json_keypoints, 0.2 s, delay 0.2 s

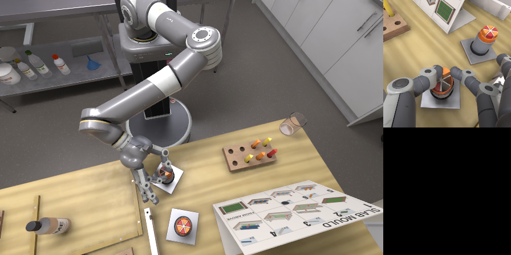R 687 -30 115, 53 58 -63, 75 -67 1, 10, tips 0 -19 176, 30 95 176, 0 15 178, -30 104 173. Camera 856 -19 770, -44 18 -88, 25 97 7
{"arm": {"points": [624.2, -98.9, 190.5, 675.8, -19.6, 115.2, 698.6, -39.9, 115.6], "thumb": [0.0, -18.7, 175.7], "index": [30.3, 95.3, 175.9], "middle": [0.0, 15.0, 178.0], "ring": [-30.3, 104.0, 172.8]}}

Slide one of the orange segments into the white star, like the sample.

{"arm": {"points": [624.1, -98.9, 192.7, 674.0, -17.9, 117.3, 700.4, -41.5, 117.8], "thumb": [0.0, -21.7, 175.7], "index": [30.3, 94.9, 176.0], "middle": [0.0, 18.4, 178.4], "ring": [-30.3, 104.9, 172.4]}}
